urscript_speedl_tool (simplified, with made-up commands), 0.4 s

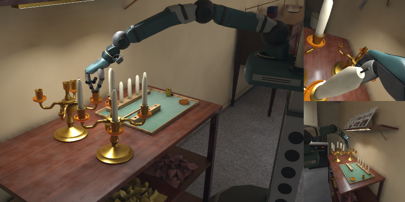R -235 514 1306, -2 100 -2, -99 -2 -10, 0, tips 15 38 124, 16 55 126, 6 44 75. Base. Camera 1503, 1 40 92, 100 -2 0

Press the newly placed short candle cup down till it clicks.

speedl(in_tool([0.002, 0.003, -0.040, 0.00, 0.00, 0.00]), a=5)
rq_move(252)
set_thumb([0.000, 0.000, 0.000])
set_index([0.002, 0.003, -0.001])
set_middle([0.000, 0.000, 0.000])
set_base([0.000, 0.000, 0.000])
